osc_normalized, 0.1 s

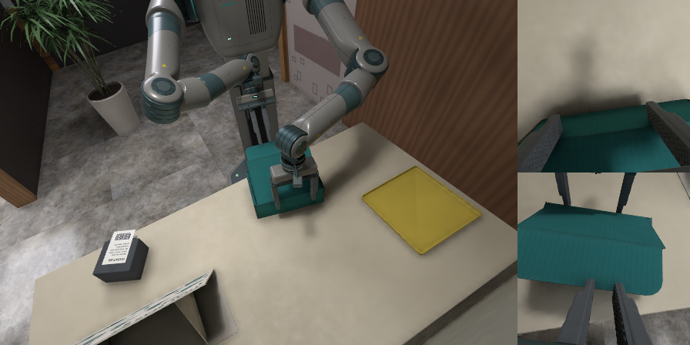R 430 -30 168, 59 1 -81, 1 -100 0, 24. L 650 15 73, 1 0 -100, 1 -100 0, 110. Base. Camera 1138 -107 790, -67 3 -74, 20 97 -14

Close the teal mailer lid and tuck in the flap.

[0.021, 0.004, -0.035, -0.006, -0.029, 0.011, 0.63, 0.000, 0.000, 0.000, 0.000, 0.000, 0.000, -0.72, 0.000, 0.000, 0.000]
